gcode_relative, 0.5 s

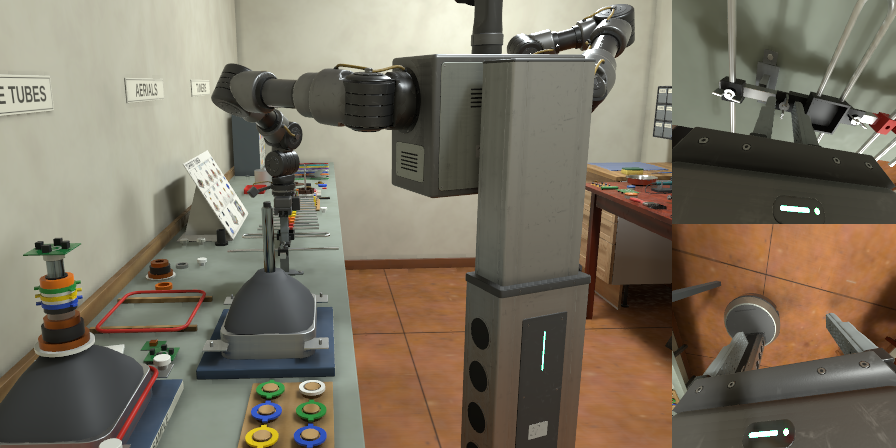R 397 -357 313, 0 0 -100, 11 -99 1, 110. L 544 301 98, 0 0 -100, 94 -33 0, 24. Base. Camera -1028 754 516, 91 -35 -23, -36 -93 -2

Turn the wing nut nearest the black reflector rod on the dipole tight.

T2 G91 G1 X-4.4 Y1.5 Z15.5 A0.0 B0.0 C-0.2 S0.4
